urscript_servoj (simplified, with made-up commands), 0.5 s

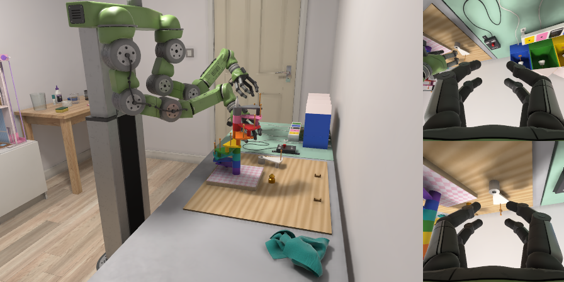R joints -56 4 55 45 -5 -117 24, 505 122 900, 63 -32 -71, 45 89 -1, 44, tips 18 -30 147, 18 30 146, -18 29 146, -18 -30 147. L joints 57 -24 83 72 111 -150 -84, 429 413 1045, 63 -31 -71, 45 89 0, 44, tips 18 30 146, 18 -30 147, -18 -30 147, -18 29 146. Torso joints 680. Base. Camera 762 -1156 1310, -32 89 -31, 94 33 -1
right: servoj([-0.9810, 0.0720, 0.9560, 0.7819, -0.0935, -2.0405, 0.4217])
right: rq_move(166)
right: set_thumb([0.018, -0.030, 0.147])
right: set_index([0.018, 0.030, 0.146])
right: set_middle([-0.018, 0.029, 0.146])
right: set_ring([-0.018, -0.030, 0.147])
left: servoj([0.9941, -0.4226, 1.4401, 1.2583, 1.9456, -2.6199, -1.4651])
left: rq_move(166)
left: set_thumb([0.018, 0.030, 0.146])
left: set_index([0.018, -0.030, 0.147])
left: set_middle([-0.018, -0.030, 0.147])
left: set_ring([-0.018, 0.029, 0.146])
set_torso([0.680])
set_base([0.000, 0.000, 0.0000])

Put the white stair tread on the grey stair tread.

right: servoj([-0.9467, 0.2046, 0.8065, 0.6893, -0.1187, -1.9783, 0.5182])
right: set_index([0.018, 0.031, 0.147])
right: set_ring([-0.018, -0.030, 0.146])
left: servoj([1.0838, -0.2483, 1.0860, 1.2099, 1.8264, -2.4870, -1.8327])
left: set_index([0.018, -0.030, 0.146])
left: set_ring([-0.018, 0.030, 0.146])
set_base([0.000, 0.000, 0.0003])
